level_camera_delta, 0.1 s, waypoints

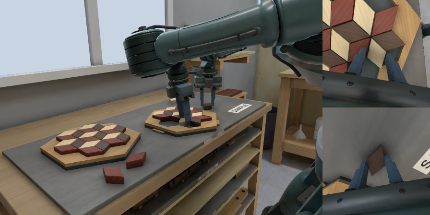R 196 275 1003, 1 100 0, 100 -1 -2, 35. L 76 258 781, 16 99 6, 31 1 -95, 41. Base. Camera 314, -1 28 96, 100 2 0

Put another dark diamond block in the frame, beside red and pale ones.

R500490500500500500466 L500494500500499499500 B500500500
